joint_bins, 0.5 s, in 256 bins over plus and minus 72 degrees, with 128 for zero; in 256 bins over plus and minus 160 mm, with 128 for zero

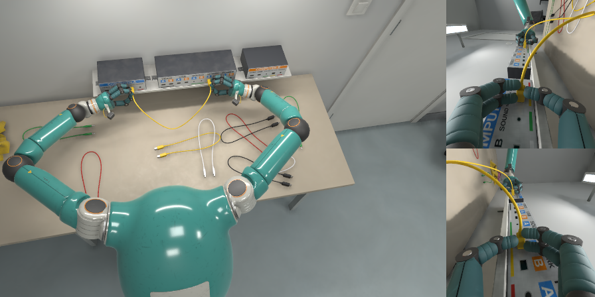R joints 108 82 -105 77 38 69 55, 616 -227 194, 26 96 12, -3 -11 99, 5, tips 0 -12 129, 12 9 131, -12 12 132. L joints 90 74 -69 93 19 37 64, 611 90 195, 27 -96 6, 2 -5 -100, 5, tips 0 13 130, 12 -8 131, -12 -11 130. Torso joints 355. Base. Camera -239 -7 1347, 42 -17 -89, -19 -98 10

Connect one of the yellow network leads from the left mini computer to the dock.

128 129 128 130 128 127 127 36 128 102 144 128 153 139 128 152 140 127 129 129 130 128 127 127 37 128 154 145 128 103 140 128 105 140 128 128 128 128
